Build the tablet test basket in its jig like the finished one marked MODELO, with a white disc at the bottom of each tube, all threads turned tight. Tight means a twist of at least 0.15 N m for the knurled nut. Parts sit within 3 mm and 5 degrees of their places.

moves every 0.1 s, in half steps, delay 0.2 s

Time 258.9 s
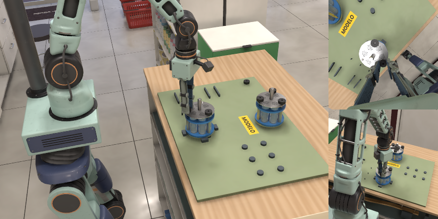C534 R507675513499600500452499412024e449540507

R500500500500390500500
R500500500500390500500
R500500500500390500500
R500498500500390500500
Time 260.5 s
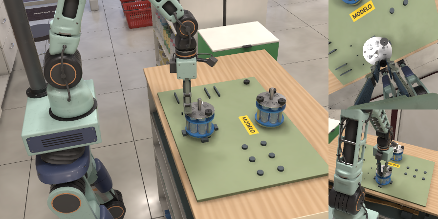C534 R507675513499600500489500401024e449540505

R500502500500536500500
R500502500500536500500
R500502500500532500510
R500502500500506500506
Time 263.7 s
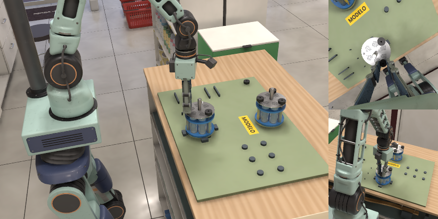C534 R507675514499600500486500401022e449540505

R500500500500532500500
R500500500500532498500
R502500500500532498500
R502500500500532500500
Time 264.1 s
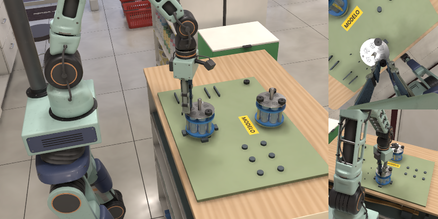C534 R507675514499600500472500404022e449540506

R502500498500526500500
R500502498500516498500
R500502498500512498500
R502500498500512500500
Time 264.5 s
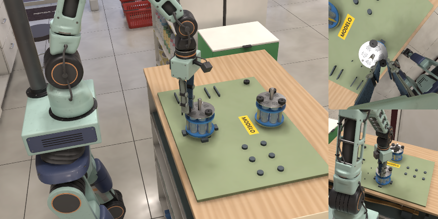C534 R507675514499600500451500413022e449540507

R502500498500512500500
R502502498500510500500
hold
R502500498500504500500
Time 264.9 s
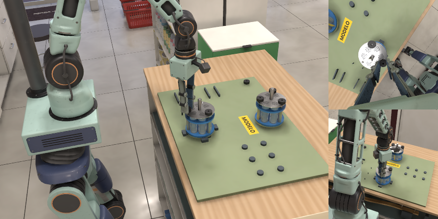C534 R507675514500600500444500417022e448540507

hold
hold
R502500498500500500511
hold
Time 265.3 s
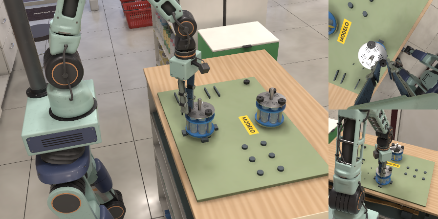C534 R507675514500600500443500418022e448540507

R500502500
hold
R500494500
R500482500
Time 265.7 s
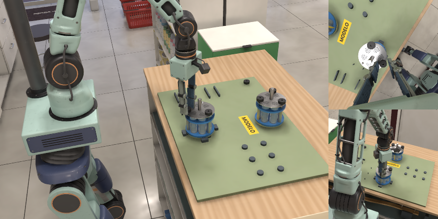C534 R507675513500600500443500418033e448540507

R503472510500496500500
R512466529500488500500
R527472551500480498500
R546486570500474498500
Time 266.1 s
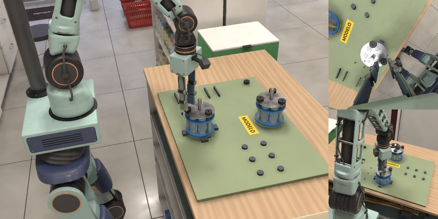C534 R508671515500600500445500417033e446539507

R562500582500470500500
R569510587502466500500
R568518581502468498503
R568520581501468496503
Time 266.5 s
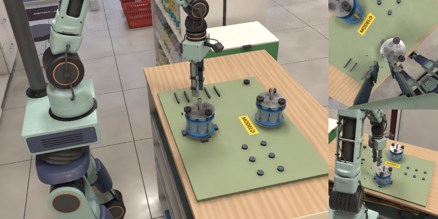C534 R518669531500600500463500407033e451542511

R570524583501468496500
R570526579502468498500
R569526577502468498500
R570528579501468496500
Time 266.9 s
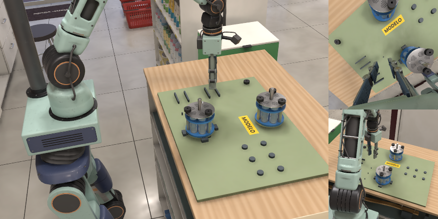C534 R533673549501600500487501401036e465550519

R570530579501468496500
R571532577501468496500
R571532575501468496503
R569534575501468496503
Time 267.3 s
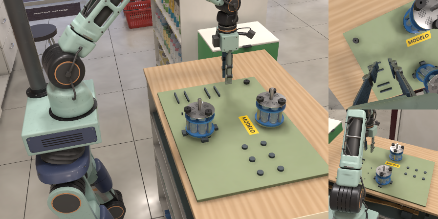C534 R549680566502600501511501401036e478564528

R567536575501468496500
R567538573501468496500
R557534559501476496500
R540528543502486498500
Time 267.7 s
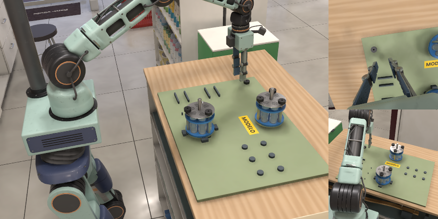C534 R563687582503600502535501406039e490584536

R524516525
R512508510
hold
hold
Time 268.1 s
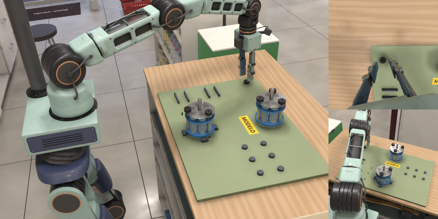C534 R570692590503600502544501410039e495606542

hold
hold
R502506500500496498500
R500512500500492498500
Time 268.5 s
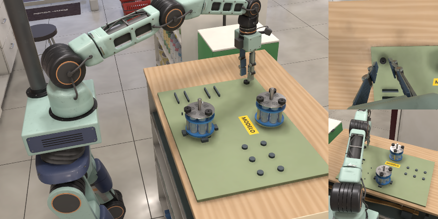C534 R571693591504600503543501410039e495606542

R500518502500488498500
R500522502500488498500
R500522502500492500500
R502516502
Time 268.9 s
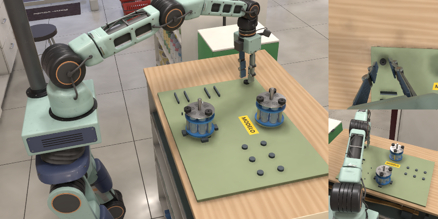C534 R571695591505600503549500413039e495606542

R502508500
hold
R500500500
R500500500500500500478
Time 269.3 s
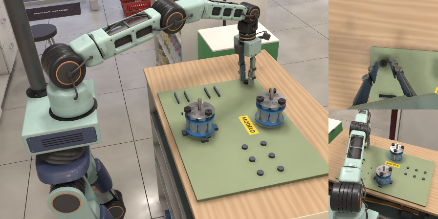C534 R571698591505600503552500414039e495609543

hold
hold
hold
hold
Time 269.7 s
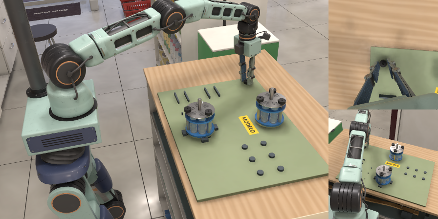C534 R571698591505600503552500414024e495609542

hold
hold
R500500500500500500490
hold
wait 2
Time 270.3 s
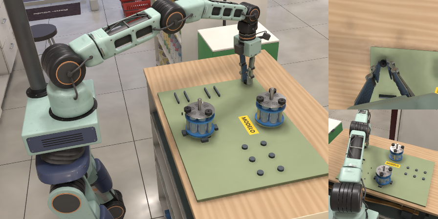C534 R571698591505600503552500414023e495609542

hold
R500496500
R498492498
R490484489500496500500
R480478475500490500500
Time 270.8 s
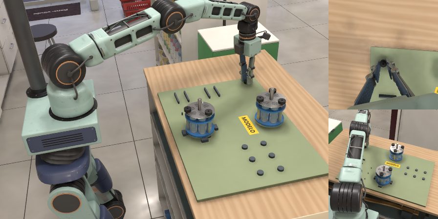C534 R571698591505600503552500414023e495609542

R465470454500484500500
R453464438500480500500
R444462429500476502500
R439466426498474502500
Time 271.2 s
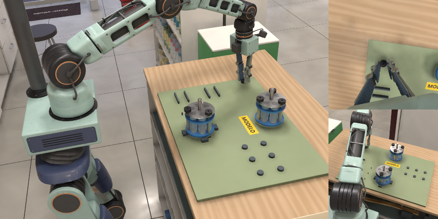C534 R566693584505600504559500419023e494595538

R439468424496474503500
R439466424498476502500
R439468424499476504500
R438470422499474504500
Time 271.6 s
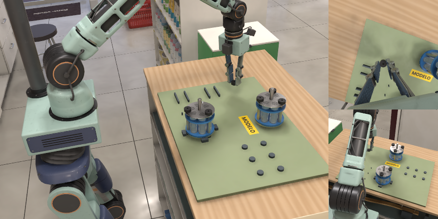C534 R553685568505600504573499432023e486572526

R441472424498474502500
R439470424498474502500
R439470424498476502500
R441474426498476502500
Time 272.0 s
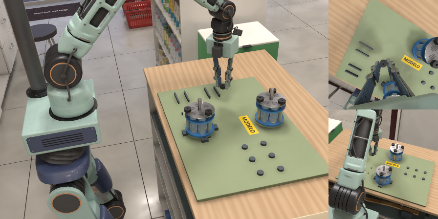C534 R540678550504600505585500447023e477558513

R443476425498476502500
R448480433500478502500
R458488447500486502500
R473496465498492502500
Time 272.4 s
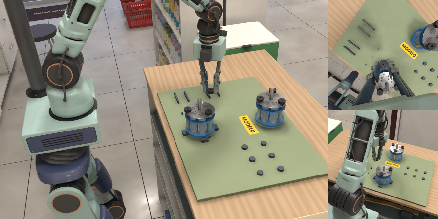C534 R527672534503600505593499464023e464547503

R488502484
hold
hold
hold
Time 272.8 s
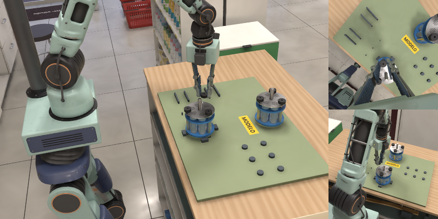C534 R522671528502600505595500469023e458544499

hold
R500502498
R497502494
R495504491502500500500
R495502491
R495504493
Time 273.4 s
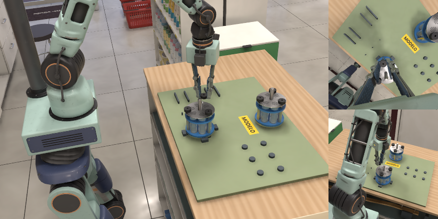C534 R522672527501600505595500469023e459544499

R495506495
R497510496
R500510498
R500512500
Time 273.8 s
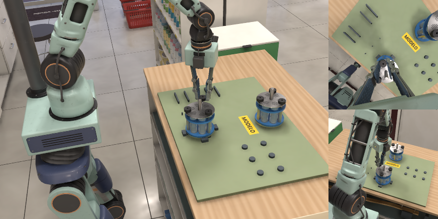C534 R520673525502600506595500469023e458544498

R500512500
hold
R500500500
hold
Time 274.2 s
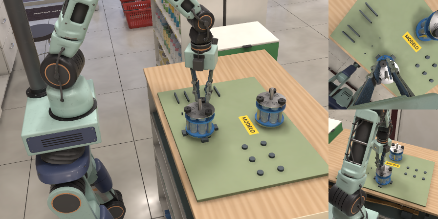C534 R520674525502600506595500469022e459544498

hold
hold
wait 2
R500500498498532502500
R500500498497562505500
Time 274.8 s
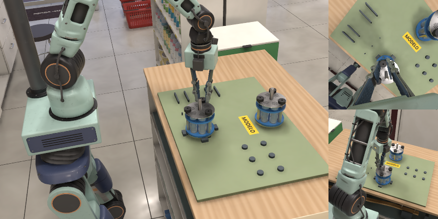C534 R520674525502600506595500469022e459544498

R500500498495572505500
R500502498495574505500
R500502498497574505500
R500502498496562503510
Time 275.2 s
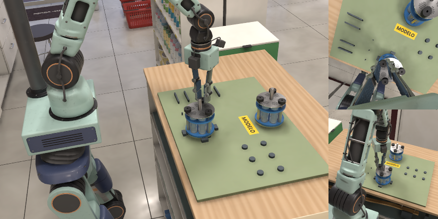C534 R520674525501600502573501432022e459544502

R500502498496496503507
R500500500498426502500
R500500500500396500500
R500500500500390500500
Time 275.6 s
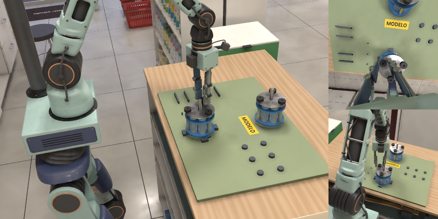C534 R520675525500600500561500421030e459545505

R500500500500390500500
R502500500500390500500
R500500500500390500500
R500498500500398500486
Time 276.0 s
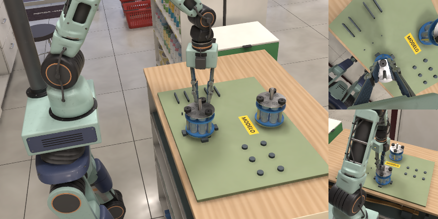C534 R520675525500600500600500491029e461545500

R500500500500438500500
R500500500500486500500
R498500500500544502500
R498500500500588500500
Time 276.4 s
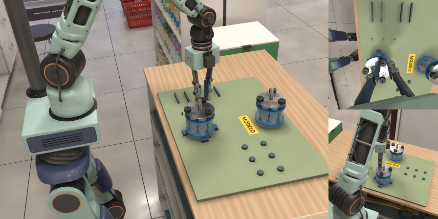C534 R521674525500600500588500548023e462546496

R500500500500606500500
R500500502500610500490
R500500502500610500500
R500500502500610500500
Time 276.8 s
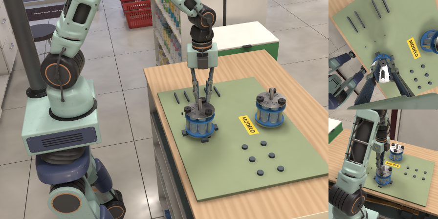C534 R520674525499600500599501486022e461545499

R502502502500610500500
R502502500500594498510
R502502500500518498508
R500500498500436500500
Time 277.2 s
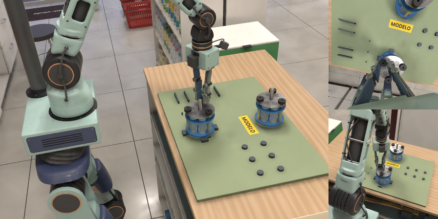C534 R520674525499600500565501424022e460545504

R500500498500396500500
R500500500500390500500
R500500500500390500500
R500500500500390500500
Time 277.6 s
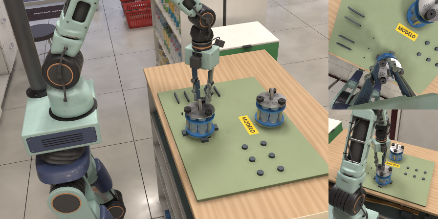C534 R520675525500600500587500451030e460545503

R500500500500392502500
R500500500500396502485
R502500500500438500500
R500500500500488500500
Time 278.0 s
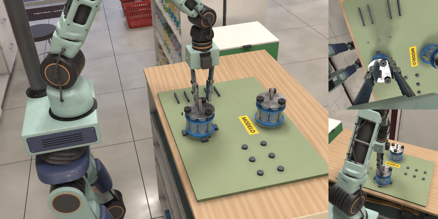C534 R520675525499600500595501532030e461546498

R498500500500544500500
R498500500500588500500
R500500500500608500500
R500500502500610500490
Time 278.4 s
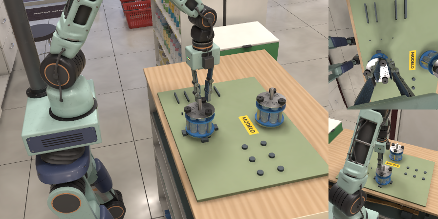C534 R520675525499600500596501527023e462546497

R500500502500608498500
R500500502500610498500
R502500502500610500500
R502500502500596500510
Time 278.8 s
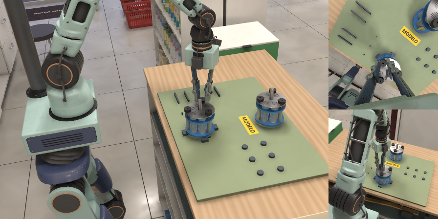C534 R520675525500600500585500447023e460545502

R502500500500516500507
R502500500500434500500
R502500498500398500500
R500500500500392500500
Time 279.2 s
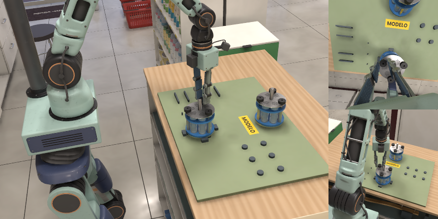C534 R520675525499600500561501421030e459545505

R498500500500390500500
R500500500500388500500
R500500498500392500500
R500500500500398500485
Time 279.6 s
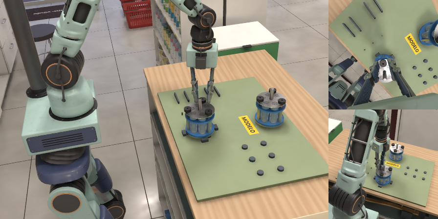C534 R520675525499600500600501491030e461545501

R500500500500436500500
R500500500500486500500
R500500500500544500500
R500500500500588500500
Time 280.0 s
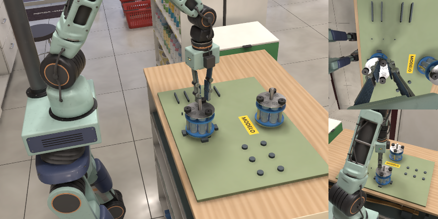C534 R520675525500600500588501548024e462546496

R500500500500606500500
R500500500500610500500
R500500500500610500500
R500502500500610500500
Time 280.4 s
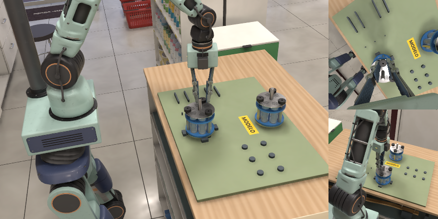C534 R520675525499600500599501486023e461545500

R502502500500608500500
R502502500500594500510
R502502500500516498507
R502500500500434498500
